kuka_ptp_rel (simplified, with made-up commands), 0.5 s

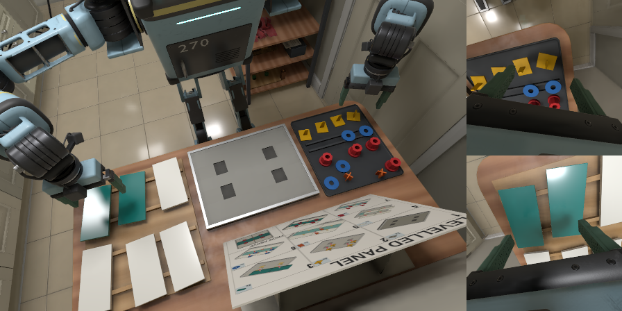R joints 118 71 -92 107 91 -90 37, 464 -401 107, 1 0 -100, 2 100 0, 110. L joints 114 76 -92 121 88 -87 18, 410 368 79, 1 0 -100, 47 88 0, 95. Torso joints 420. Base. Camera 811 -108 701, -50 9 -86, 30 95 -7

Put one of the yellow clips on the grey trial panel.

L: PTP_REL {A1 -1.10, A2 -0.34, A3 -0.48, A4 -0.33, A5 -0.88, A6 1.01, A7 0.05}
L: GRIP(19.8)
